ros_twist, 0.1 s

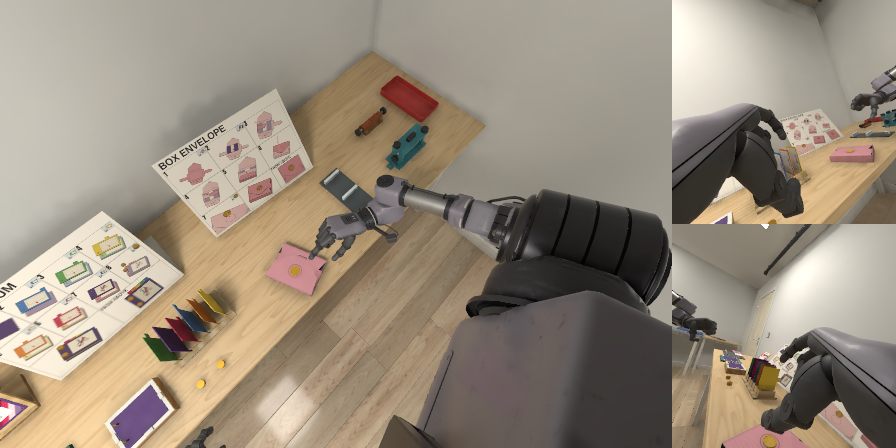R 330 -237 977, 24 74 -63, 58 41 71, 49, tips 15 3 124, 24 89 126, 5 44 74, -11 40 65, -27 38 59. L 329 238 977, 24 -74 -63, -58 41 -70, 37, tips 16 -11 115, 24 -82 116, 5 -44 74, -11 -40 66, -27 -38 59. Base. Camera 188 -50 1768, 18 -33 -93, -87 -49 0

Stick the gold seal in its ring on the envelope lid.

finished: true
